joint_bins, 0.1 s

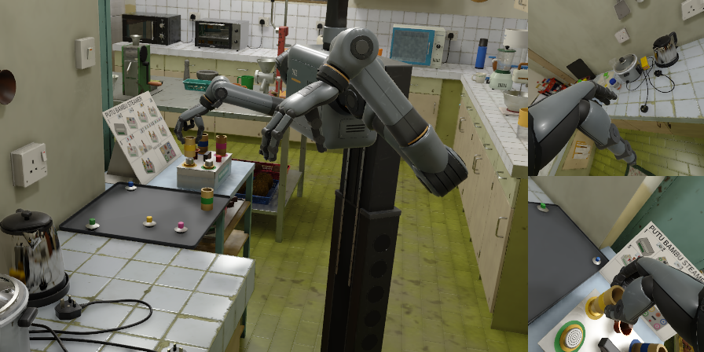R joints -40 28 38 130 45 -67 3, 295 -555 178, 1 0 -100, 94 -34 1, 32, tips 17 21 123, 26 69 125, 6 70 124, -13 42 56. L joints -14 63 55 131 81 -102 16, 381 471 457, 0 0 -100, -100 0 0, 96, tips 17 13 122, 29 -106 123, 6 -107 125, -18 -107 121. Torso joints 799. Base. Camera 879 1476 791, -38 -87 -33, -92 38 5

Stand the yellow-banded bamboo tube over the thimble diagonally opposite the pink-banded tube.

128 127 127 127 127 129 127 48 128 128 128 128 128 128 128 128 128 128 128 128 128 128 128 128 128 128 128 255 128 128 128 128 128 128 128 128 128 128 128 128 128 128 128 128
